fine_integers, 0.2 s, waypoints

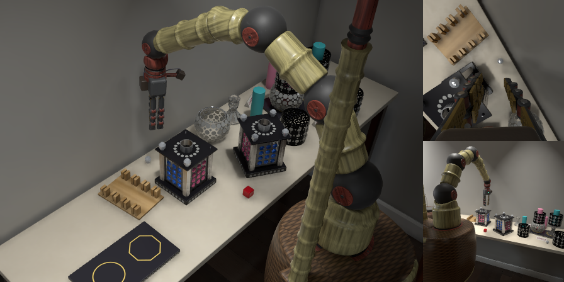R 695 223 973, 1 3 -100, 98 -22 0, 41. Base. Camera -546 820 2056, 63 -42 -65, -52 -85 5
69481,22338,97261,-24385,-19491,-494,4109,0,0,0

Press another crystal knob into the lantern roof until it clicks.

70944,22467,92439,-24333,-19453,-948,4226,-13,-6,-1
